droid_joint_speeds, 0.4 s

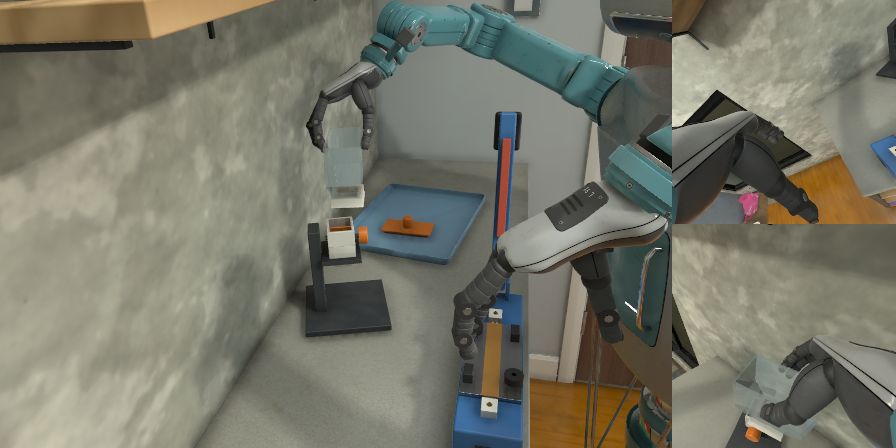R joints 129 49 -99 104 90 -56 73, 575 -139 317, 2 50 -87, 100 -5 0, 53, tips 15 12 124, 21 79 125, 4 80 125. L joints 81 84 -27 126 90 -98 39, 407 375 316, 0 0 -100, -100 0 0, 96, tips 15 12 123, 21 -106 124, 4 -106 125. Torso joints 232. Base. Camera 543 755 619, 5 -89 -45, -100 -2 -7

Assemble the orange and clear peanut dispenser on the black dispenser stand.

[-0.17, -0.18, -0.01, -0.22, 0.14, 0.18, -0.36, 0.60, 0.000, 0.000, 0.000, 0.000, 0.000, 0.000, 0.000, 0.000, 0.000, -0.01, 0.01, 0.00, 0.00, 0.00, 0.02, 0.00, 0.00, 0.000, 0.000, 0.000, 0.000, 0.000, 0.000, 0.000, 0.000, 0.000, 0.003, 0.000, 0.000, 0.000]
